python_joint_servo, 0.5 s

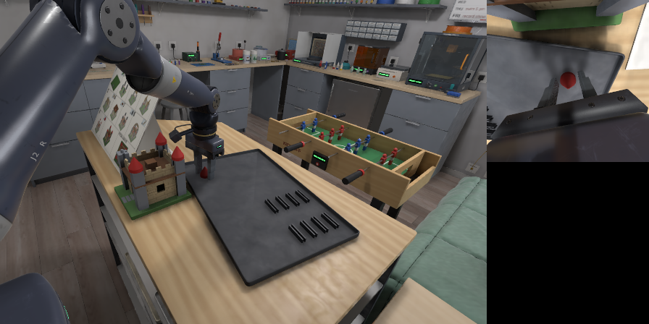R joints -30 59 57 0 64 16, 568 293 18, 0 0 -100, -23 97 0, 41. Torso joints 444. Base. Camera 238 -267 429, 56 66 -50, 78 -62 6
arm.servo_j([-0.522, 1.022, 0.995, 0.003, 1.124, 0.284])
arm.gripper.move(0.041)
torso.move(0.444)
base.move(0.000, 0.000, 0.000)

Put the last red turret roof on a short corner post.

arm.servo_j([-0.523, 1.021, 0.997, -0.002, 1.121, 0.288])
arm.gripper.move(0.021)
